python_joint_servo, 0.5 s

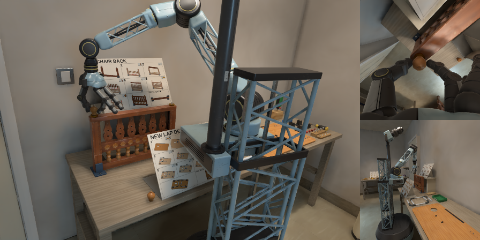R joints -21 39 53 96 -35 63 -150, 431 572 1089, 0 0 -100, -58 -81 0, 34, tips 0 -31 176, 30 124 157, 0 26 178, -30 124 157. Torso joints 534. Base. Camera -725 641 1469, 85 -38 -35, -39 -92 6
arm.servo_j([-0.360, 0.684, 0.927, 1.672, -0.607, 1.100, -2.623])
arm.gripper.move(0.034)
arm.move_thumb(0.000, -0.031, 0.176)
arm.move_index(0.030, 0.124, 0.157)
arm.move_middle(0.000, 0.026, 0.178)
arm.move_ring(-0.030, 0.124, 0.157)
torso.move(0.534)
base.move(0.000, 0.000, 0.000)

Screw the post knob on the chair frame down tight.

arm.servo_j([-0.459, 0.618, 0.761, 1.672, -0.480, 1.051, -1.993])
arm.gripper.move(0.013)
arm.move_thumb(0.000, -0.013, 0.171)
arm.move_index(0.030, 0.113, 0.166)
arm.move_middle(0.000, 0.002, 0.169)
arm.move_ring(-0.030, 0.113, 0.167)
